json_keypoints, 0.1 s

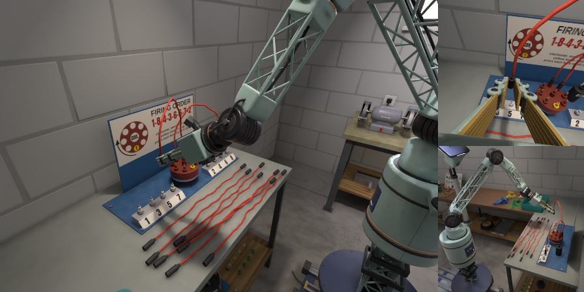R 794 587 242, 83 4 -56, 3 -100 -4, 15. Base. Camera 249 1042 661, 51 -73 -47, -81 -58 2
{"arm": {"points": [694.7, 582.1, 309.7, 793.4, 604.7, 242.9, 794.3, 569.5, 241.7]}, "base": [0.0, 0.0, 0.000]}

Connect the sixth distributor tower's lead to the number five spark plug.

{"arm": {"points": [711.3, 573.9, 267.6, 806.8, 586.1, 195.3, 807.0, 566.1, 194.9]}, "base": [-0.1, -0.1, 0.000]}
